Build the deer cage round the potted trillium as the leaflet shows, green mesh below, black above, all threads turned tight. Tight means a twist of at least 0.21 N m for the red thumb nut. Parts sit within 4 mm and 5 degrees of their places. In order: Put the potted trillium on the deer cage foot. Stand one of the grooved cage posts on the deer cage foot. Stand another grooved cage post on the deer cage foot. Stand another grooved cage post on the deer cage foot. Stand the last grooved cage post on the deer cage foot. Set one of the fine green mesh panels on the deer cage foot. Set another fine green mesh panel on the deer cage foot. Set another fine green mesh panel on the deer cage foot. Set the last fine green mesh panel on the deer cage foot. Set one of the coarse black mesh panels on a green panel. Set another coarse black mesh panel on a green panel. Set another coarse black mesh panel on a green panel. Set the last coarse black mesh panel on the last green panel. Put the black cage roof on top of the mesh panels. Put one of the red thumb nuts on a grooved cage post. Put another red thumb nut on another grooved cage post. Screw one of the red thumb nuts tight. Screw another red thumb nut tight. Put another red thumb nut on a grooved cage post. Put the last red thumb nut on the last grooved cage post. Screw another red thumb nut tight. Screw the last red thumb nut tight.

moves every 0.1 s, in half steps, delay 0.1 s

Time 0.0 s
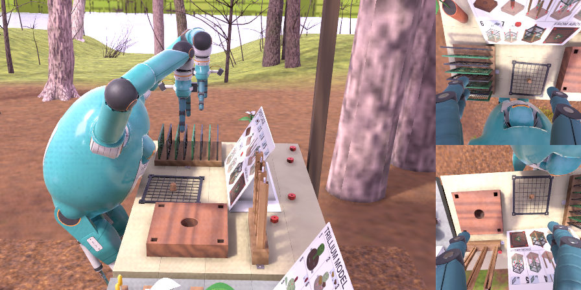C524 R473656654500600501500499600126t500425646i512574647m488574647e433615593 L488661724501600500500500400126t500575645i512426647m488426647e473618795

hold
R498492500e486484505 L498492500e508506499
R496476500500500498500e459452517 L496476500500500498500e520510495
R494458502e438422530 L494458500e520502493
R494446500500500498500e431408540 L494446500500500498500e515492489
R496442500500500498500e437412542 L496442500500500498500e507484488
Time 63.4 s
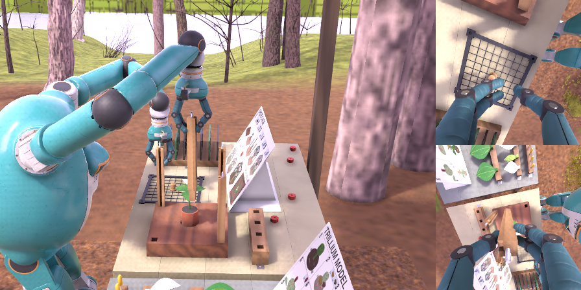C524 R483633581500600500401500515017t500482645i512516646m488516647e440602526 L450708682500600500404500473015t500517646i512485647m488485647e412636744

hold
R480514503
R459530508500498500500
R439546511500494500500
R421556513500490500500
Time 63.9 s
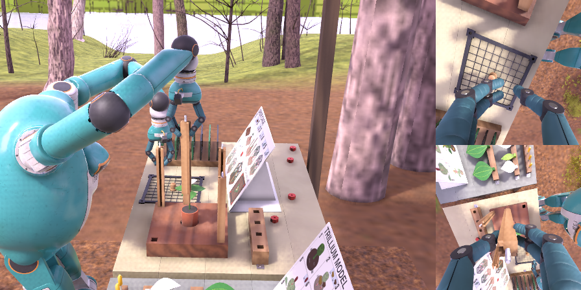C524 R477637582500600500401500514017t500482645i512516646m488516647e439602524 L450708682500600500404500473015t500517646i512485647m488485647e412636744

R415566515500488500500
R419572514502488501500
R431582511502488501500
R447582509500490502500e496516483
R468564506500494502500e500510492
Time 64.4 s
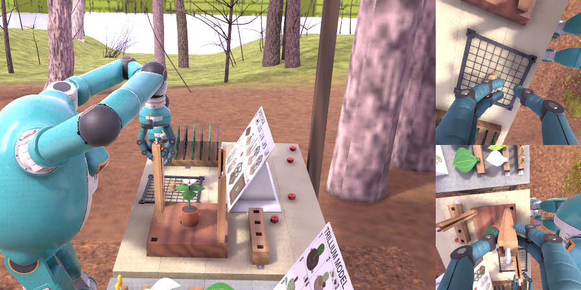C524 R456658585501600500400501503017t500482645i512516646m488516647e435607515 L450707682500600500404500473015t500517646i512485647m488485647e412636744

R488542503500496502500
R498524500
R500514500
hold
R500504500
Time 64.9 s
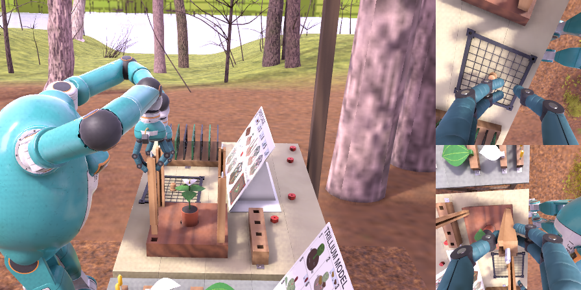C524 R453667586500600500400500501017t500482645i512516646m488516647e436609514 L450708682500600500404500473015t500517646i512485647m488485647e412636744

hold
hold
hold
R500512500502498500500
R500526500502496501500
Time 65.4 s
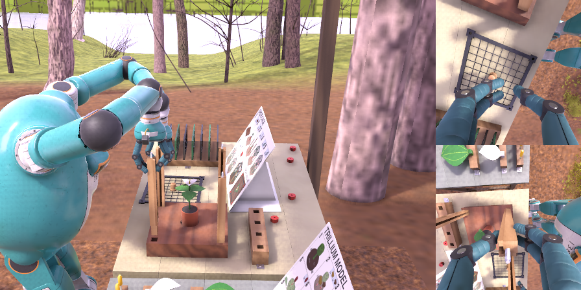C524 R454667586500600500400500501017t500482645i512516646m488516647e436610514 L450707682500600500404500473015t500517646i512485647m488485647e412636744

R500530500
R500524500
R500518500
R498514500
R498510500
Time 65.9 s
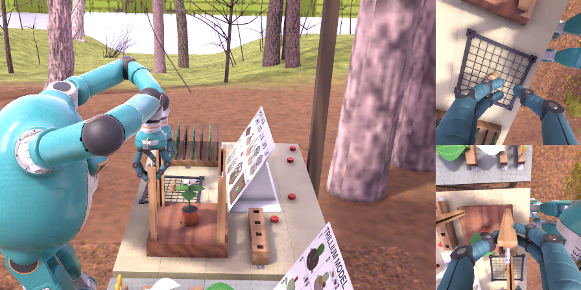C524 R454674586499600501400499499017t500482645i512516646m488516647e437612513 L450707682500600500404500473015t500517646i512485647m488485647e412636744

R500504500
hold
hold
R500500500
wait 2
R500518500
R500536500
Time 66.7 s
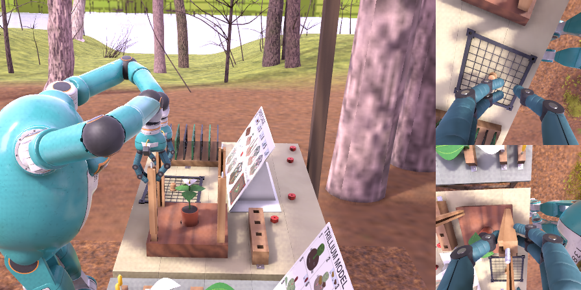C524 R453675586499600501400499499017t500482645i512516646m488516647e437613513 L450707682500600500404500473015t500517646i512485647m488485647e412636744

R500536500
R500524500
R500512500
R500504500
hold
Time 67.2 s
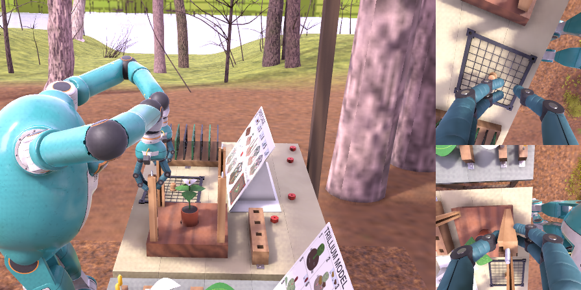C524 R453682586499600501400499499017t500482645i512516646m488516647e439615513 L450707682500600500404500473015t500517646i512485647m488485647e412636744

hold
R500502500t500512496i500491497m500490497 L498490527500484500500
Rt500499500i500499500m500499500 L498478558500464502500
R500500500t500498500i500501500m500501500 L497466587500438502500
R500496500t500498500i500503500m500503500 L495460608500416502500
R500474500t500497500i500504500m500504500e492484500 L495458614503402503500
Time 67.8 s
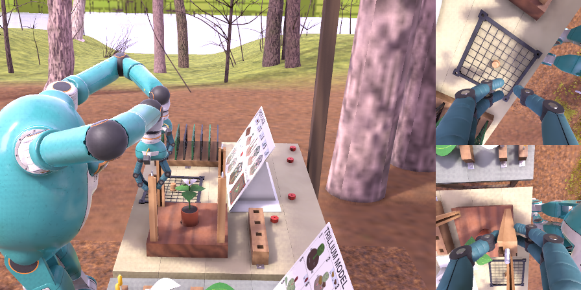C524 R454682586499600501400499499020t500480645i512517646m488517647e439615513 L449703693499600500415499448015t500517646i512485647m488485647e403633749

R500452500t500501500i500500499m500500499 L494460613503396503500
R500442500t500492500i500508500m500509500 L495464606503396503500
R501444498t500493500 L494468604503398503500e447478509
R508456490m500508500 L496474604505396503500
R515466478i500504500 L496476604505394503500
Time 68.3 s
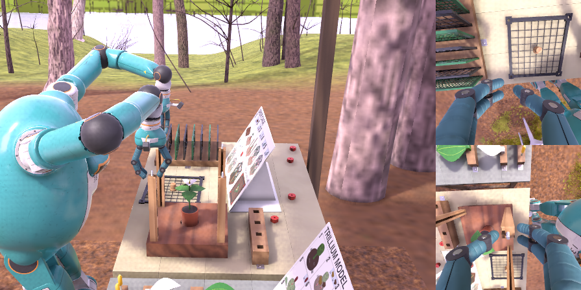C524 R454670586499600501400499499033t500474645i512524646m488524647e436611513 L447693724497600499495499400015t500517646i512485647m488485647e383628756

R530468456 L494486604505396505500
R546462435 L496492610507396504500
R553464423 L495506614507396502500
R555472421498500499500 L493524615507398502500
R544482436 L494550600507412502500
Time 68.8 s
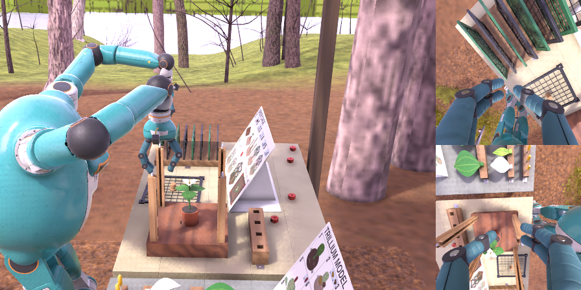C524 R463660572499600501400499499040t500471645i512528646m488528647e429612506 L446690754495600499582504443015t500517646i512485647m488485647e375627757

R530490456 L495568580507428502500
R516496480 L497558546504454501500
L498538519504478501500
L499522504502492500500
R500500500 L500512500
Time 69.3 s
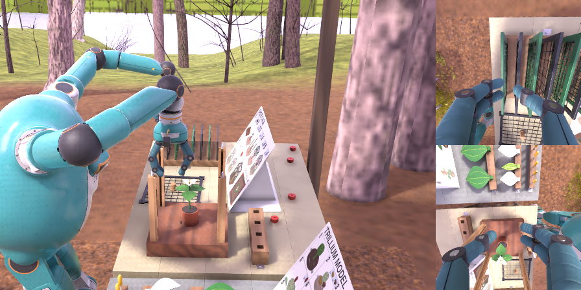C524 R470657562500600501400500499040t500471645i512528646m488528647e427614503 L444703772493600500600507497015t500517646i512485647m488485647e377632758

L500508500
hold
hold
hold
hold
L522496499e521496495
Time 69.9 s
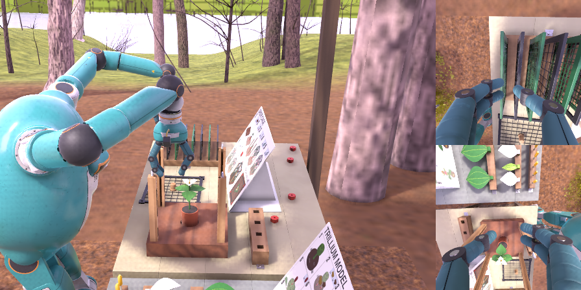C524 R470657562500600500400500499040t500471645i512528646m488528647e427614503 L444705772493600500600507498015t500517646i512485647m488485647e377632758

L549490498
L576486498
L592486498
L600488496
L592494496502500500500
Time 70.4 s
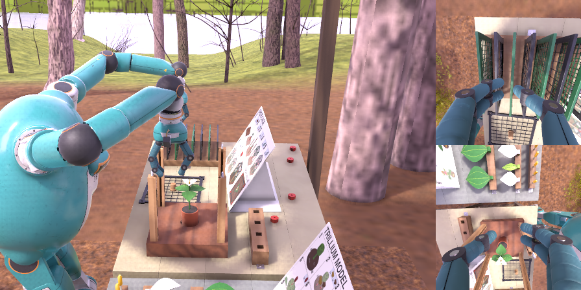C524 R470657562500600500400500499040t500471645i512528646m488528647e427614503 L460702771493600499600507498015t500517646i512485647m488485647e392634754

L569500496
L543504498
L520512499
L506518501
L500516502
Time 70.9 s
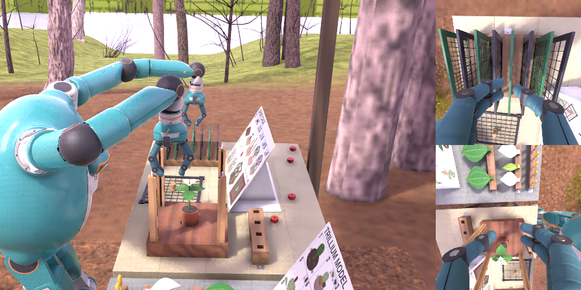C524 R470657562500600500400500499040t500471645i512528646m488528647e427614503 L476703770493600500600507498015t500517646i512485647m488485647e410640746

L500510502
L500506500
hold
L498502500
hold
